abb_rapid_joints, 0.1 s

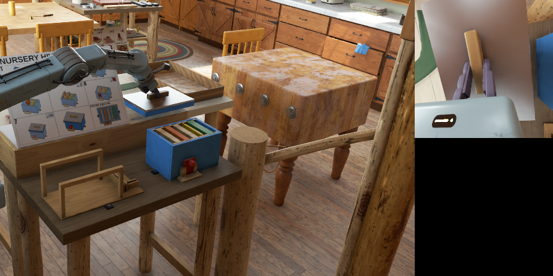R joints -4 72 27 36 -57 46 -163, 883 140 182, 62 1 -79, 3 -100 0, 20. Torso joints 580. Base. Camera -177 -1275 852, 63 65 -43, 75 -65 10
MoveAbsJ [-3.6,72.3,27.5,36.2,-57.2,46.4,-163.3], vmax, fine, tool0;
g_MoveTo 19.5;
Set_torso [580.1];
Set_base [0.0,0.0,0.0];

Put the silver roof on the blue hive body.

MoveAbsJ [0.6,67.1,27.0,45.2,-57.1,42.6,-160.8], vmax, fine, tool0;
g_MoveTo 0.0;
Set_base [0.0,-0.2,0.0];
